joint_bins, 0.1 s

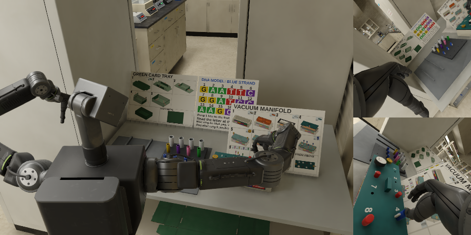R joints 53 86 -59 64 134 -64 -74, 460 -568 931, 12 8 -99, 78 61 15, 22, tips 10 24 103, 20 59 106, 6 59 105, -8 34 55, -18 33 50. L joints 145 68 -107 126 106 -75 35, 397 208 1173, 0 0 -100, -91 42 0, 81, tips 13 10 103, 18 -89 104, 3 -90 105, -11 -90 102, -24 -88 86. Torso joints 683. Base. Camera -674 -291 1780, 86 6 -50, 5 -100 -4

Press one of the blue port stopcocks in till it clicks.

128 128 128 127 128 128 128 100 128 127 128 128 128 128 128 128 128 128 128 128 128 128 128 128 128 128 128 128 128 128 255 128 128 128 128 128 128 128 128 128 128 128 128 128 128 128 128 128 128 128
